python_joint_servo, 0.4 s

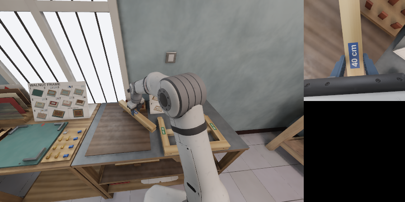R joints -38 28 92 5 50 -20, 525 383 109, 11 16 -98, 82 -57 -1, 40. Torso joints 412. Base. Camera 9 166 618, 79 15 -60, 18 -98 0
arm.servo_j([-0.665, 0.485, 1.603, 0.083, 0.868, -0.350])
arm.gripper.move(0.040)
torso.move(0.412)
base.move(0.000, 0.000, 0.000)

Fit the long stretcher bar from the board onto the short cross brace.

arm.servo_j([-0.467, 0.445, 1.665, 0.169, 0.896, -0.836])
arm.gripper.move(0.000)
